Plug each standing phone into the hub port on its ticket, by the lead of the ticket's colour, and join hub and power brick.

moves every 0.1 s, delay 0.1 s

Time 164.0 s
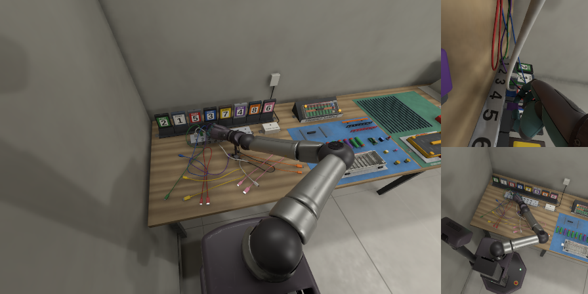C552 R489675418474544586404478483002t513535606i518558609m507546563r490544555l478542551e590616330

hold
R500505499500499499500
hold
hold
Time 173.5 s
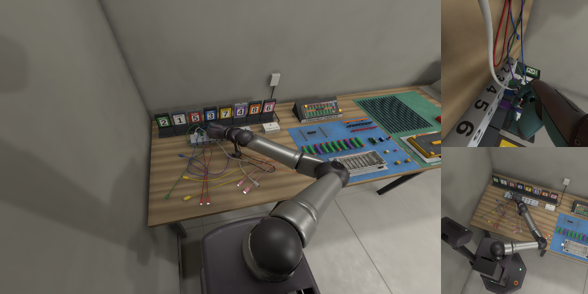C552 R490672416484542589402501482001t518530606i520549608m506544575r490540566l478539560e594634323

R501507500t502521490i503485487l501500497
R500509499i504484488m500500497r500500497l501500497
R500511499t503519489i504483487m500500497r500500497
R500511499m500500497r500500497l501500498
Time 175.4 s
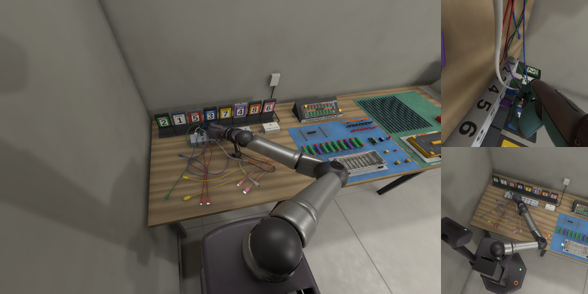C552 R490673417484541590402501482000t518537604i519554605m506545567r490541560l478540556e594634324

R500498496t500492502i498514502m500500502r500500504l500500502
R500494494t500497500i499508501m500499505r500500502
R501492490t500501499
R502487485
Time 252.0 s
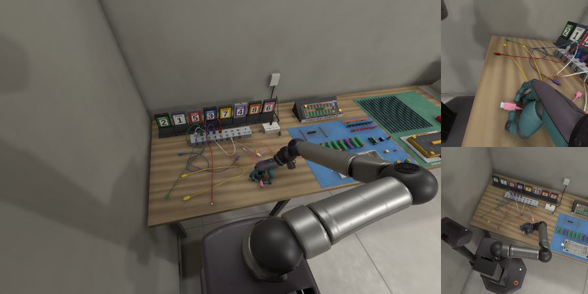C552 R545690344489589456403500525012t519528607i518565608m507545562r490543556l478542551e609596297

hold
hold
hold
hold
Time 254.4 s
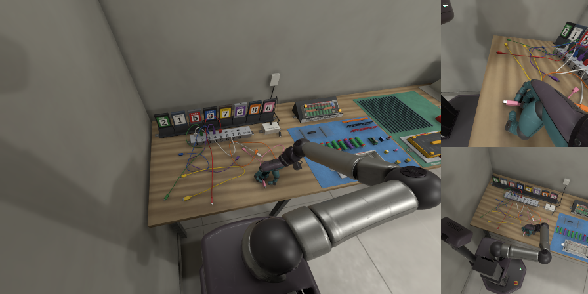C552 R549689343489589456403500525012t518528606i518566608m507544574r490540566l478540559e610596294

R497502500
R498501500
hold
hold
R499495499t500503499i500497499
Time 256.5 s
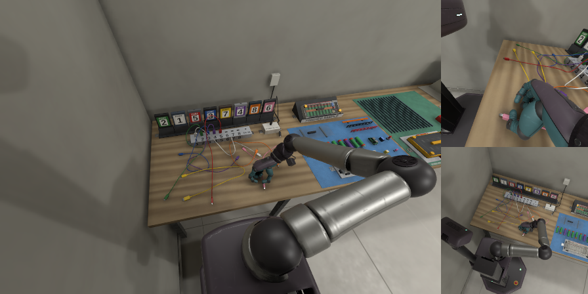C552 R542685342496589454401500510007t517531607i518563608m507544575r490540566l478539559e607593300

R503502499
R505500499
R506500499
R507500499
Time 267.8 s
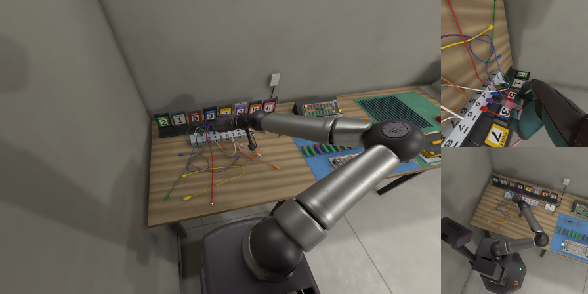C552 R502648398492566575401505485004t518534606i519560608m507546562r490544556l478542551e593575312

R506516516508497502500
R509523524511496504500
R511531531514496505500
R512536535516495505500
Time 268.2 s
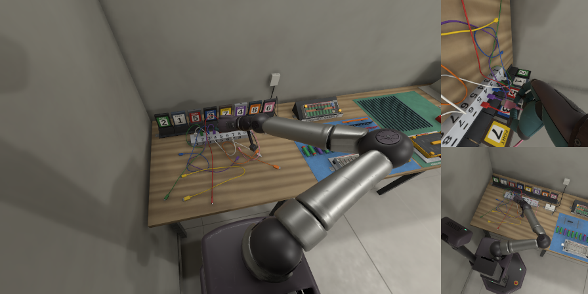C552 R503653404488560579402504482004t518534606i519560608m507546562r490544556l478542551e597584314

R511538535515495505500
R509537532513496504500
R506533525509498503500
R502527519
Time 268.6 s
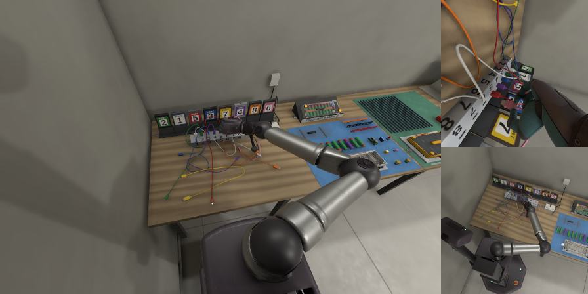C552 R506663415481546587403502477004t518534606i519560608m507546562r490544556l478542551e602617315

R499520512
R499513508
R499507504
hold
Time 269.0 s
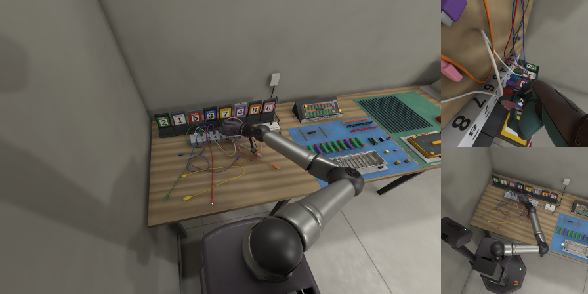C552 R507670419480543588403502477004t518534606i519560608m507546562r490544556l478542551e600631315

hold
hold
R501503499500499504500
R502505499500498507500
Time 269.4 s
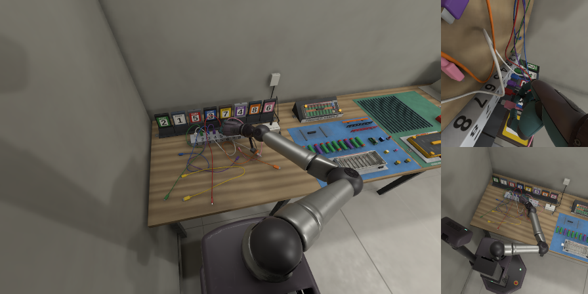C552 R507670420480543588403502477004t518534606i518560608m507546562r490544556l478542551e600632316

R503508499501498508500
R503508499501499507500
R502507499501499505500
R501506499
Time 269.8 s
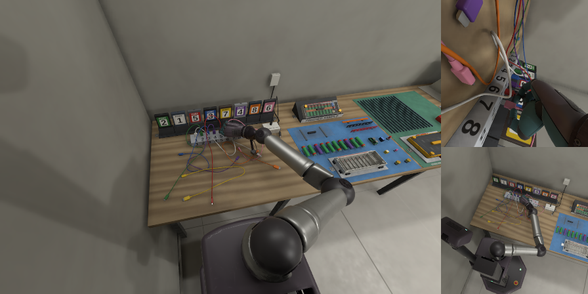C552 R507673420475541588403494475004t518534606i518560608m507546562r490544556l478542551e599644312

hold
hold
Rt502515492i503485492
Rt502517490i503483490
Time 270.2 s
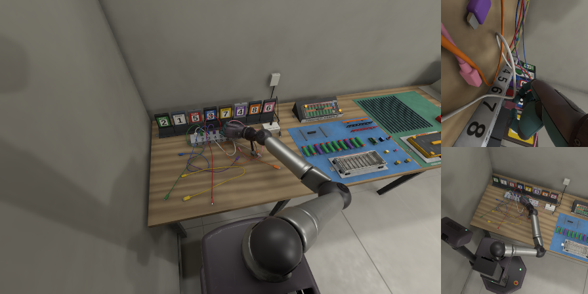C552 R507674420474540588404492475004t517534606i518560608m507546562r490544556l478542551e597648310

Rt503520489i504481488
Rt503522487i505479486
Rt503525483i505476482
R499500499t504525483
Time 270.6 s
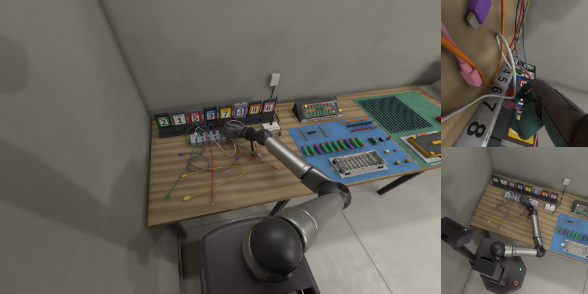C552 R507674420474540588404492475004t517534606i518560608m507546562r490544556l478542551e597648311

R498500499
R497500500
R496500502
R496500503
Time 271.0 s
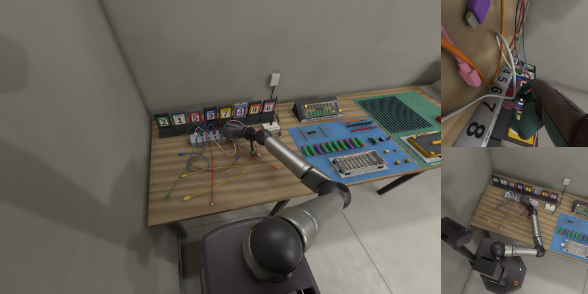C552 R507674420474540588404492475004t517534606i519560608m507546562r490544556l478542551e597648311

R496500503
R498500501
R500501499
R501501498
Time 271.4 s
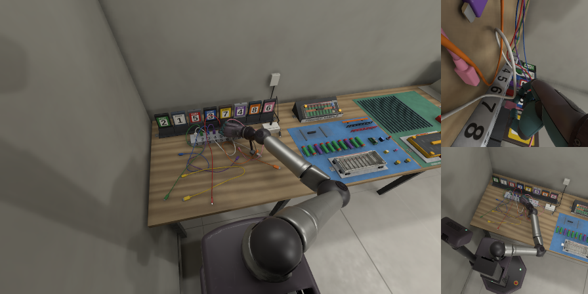C552 R506674421474540588404492475004t517534606i519560608m507546562r490544556l478542551e597648312

R502501498
R501501498
hold
hold
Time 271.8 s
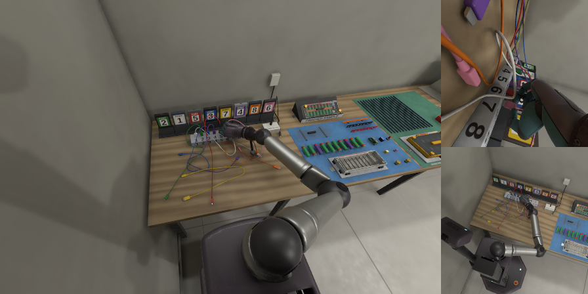C552 R507674420474540588404492475004t517534606i519560608m507546562r490544556l478542551e597648311

R500501499
Re501496501
Re503490503
Re504486504
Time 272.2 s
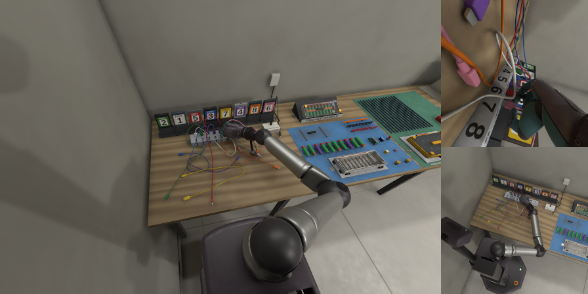C552 R507674420474540588404492475004t517534606i519560608m507546562r490544556l478542551e597647311

R500501499500498500500
R500501499500495500500
R500501499500494500500
R500502499500494500500
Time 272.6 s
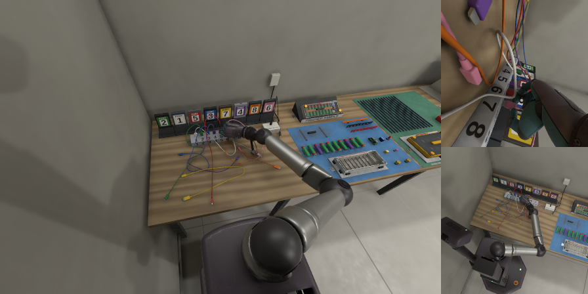C552 R507674420471540587404492471004t517534606i519560608m507546562r490544556l478542551e598646312

R499502499500499500500
R499502499500505500500
R499501499500510499500
R500501499500512499500
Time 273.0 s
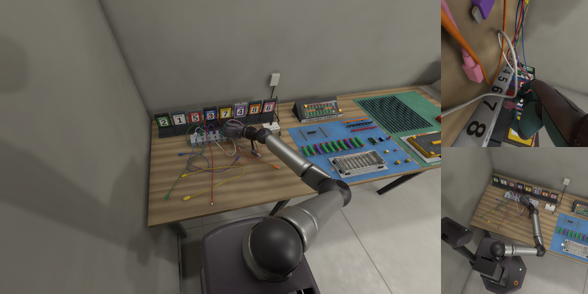C552 R507674420471540587404492472004t517534606i519560608m507546562r490544556l478542551e597646312

R500501499500509500500
R500502499500504500500
R500502499500499500500
R500502499500495500500
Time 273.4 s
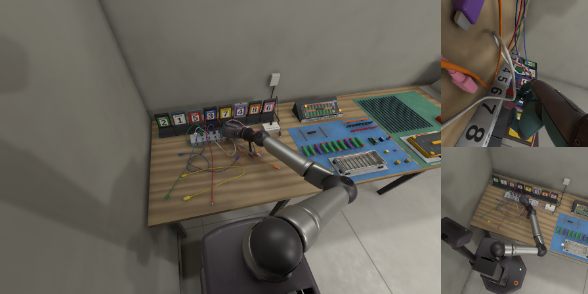C552 R507674420479540589402492480004t517534606i519560608m507546562r490544556l478542551e599641313

R500502499500494500500
hold
hold
hold
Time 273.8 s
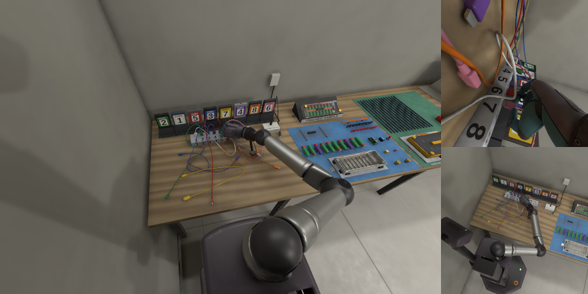C552 R507674420474540588403492475004t517534606i519560608m507546562r490544556l478542551e598644312

hold
R499503500499497500500
R500503500499495500500
R500504500498494501500
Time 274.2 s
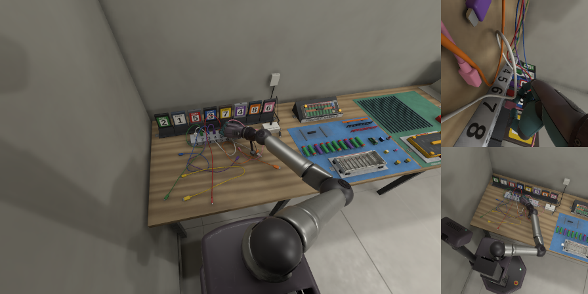C552 R507674420473540587404492474004t517534606i519560608m507546562r490544556l478542551e598645312

hold
R500504499499501501500
R500504499499508500500
R499505499499511500500
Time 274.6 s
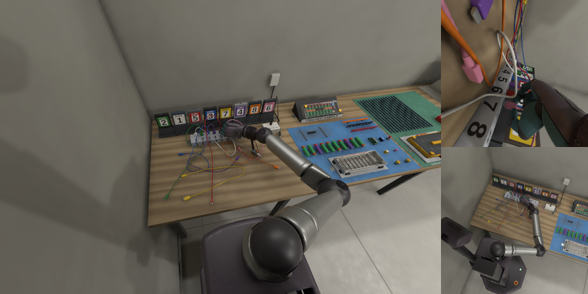C552 R507674420470541586405490471004t517534606i519561608m507546562r490544556l478542551e597647313

R500505499500511499500
R500505499500504500500
R500505499500498500500
R500506500500495500500
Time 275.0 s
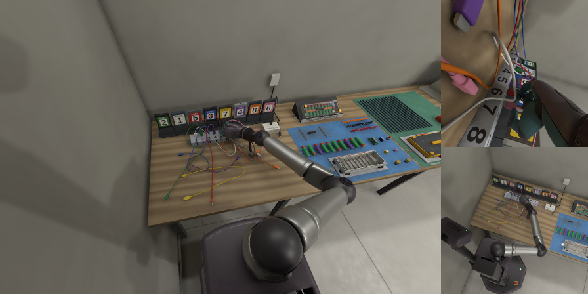C552 R507674420477541588403490479004t517534606i518561608m507546562r490544556l478542551e599643313

R500507500500495499500
hold
hold
hold
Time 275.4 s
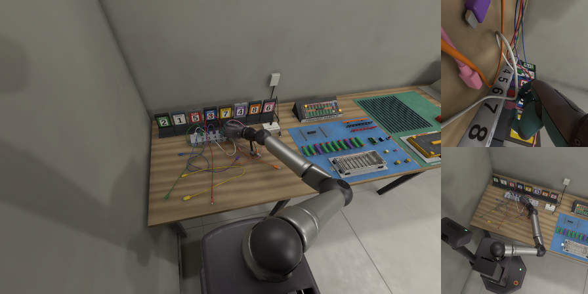C552 R507675420474541587404490475004t516534606i518561608m507546562r490544556l478542551e598645312

hold
R500506500499500500500
R500507500499500501500
R500509500
R500511500499500501500
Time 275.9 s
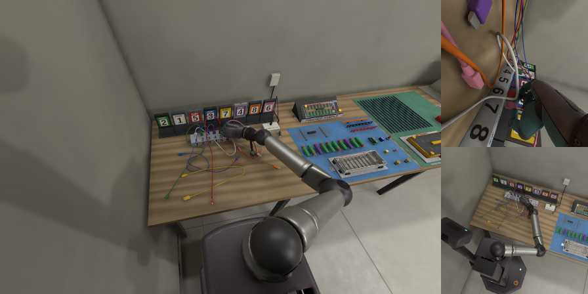C552 R507675420473541587404490475004t516534606i518561609m507546562r490544556l478542551e598646312

R500511500
R500510501
hold
hold
